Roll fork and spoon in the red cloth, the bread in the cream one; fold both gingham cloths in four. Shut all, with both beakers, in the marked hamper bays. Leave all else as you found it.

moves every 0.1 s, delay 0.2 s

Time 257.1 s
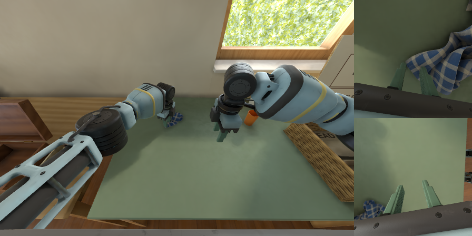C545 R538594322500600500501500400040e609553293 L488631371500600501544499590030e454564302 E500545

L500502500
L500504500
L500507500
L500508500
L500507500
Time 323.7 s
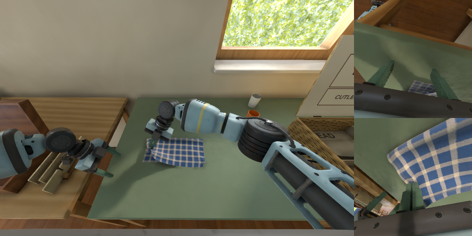C545 R469627329456586474589537473001e559572302 L436630309548588500500500600080e361555254 E500545

R499501500501500499500
R498502499502500499500
R497503498503500499500
R497505499503499498500
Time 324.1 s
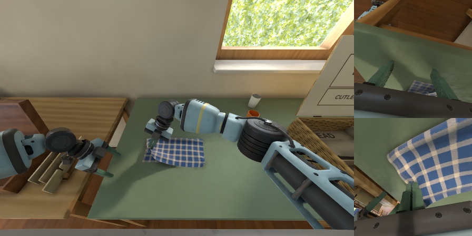C545 R469627329457586474589537473001e558571302 L436630309548588500500500600080e361555254 E500545

R497505499504499498500
R497504498504500498500
R497504498504500498500
R497505499503499498500
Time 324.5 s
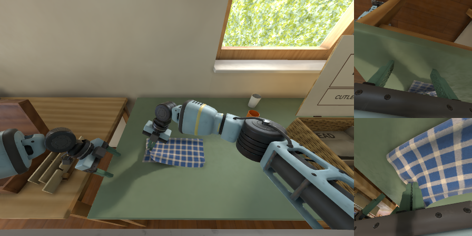C545 R467629328459589478590536476001e557571302 L436630309548588500500500600080e361555254 E500545

R498505499
R498506499501500500500
R499506500
R499506500
